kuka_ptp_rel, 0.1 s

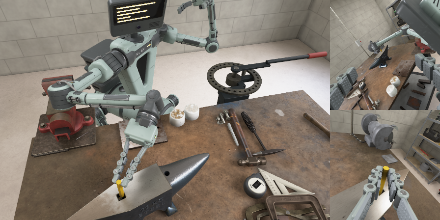R joints 140 71 -129 96 -147 102 -98, 534 -669 225, 17 -93 -32, -98 -20 8, 13. L joints 64 36 9 125 -58 81 -12, 325 111 375, 6 -100 -7, -94 -4 -34, 116. Torso joints 287. Camera 802 -882 782, -38 61 -69, 85 53 0

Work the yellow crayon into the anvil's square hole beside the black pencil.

R: PTP_REL {A1 -0.09, A2 0.05, A3 -0.03, A4 -0.08, A5 -0.13, A6 -0.09, A7 -0.05}
R: GRIP(0.1)
L: PTP_REL {A1 0.06, A2 -0.01, A3 -0.08, A4 0.02, A5 -0.04, A6 -0.04, A7 0.04}
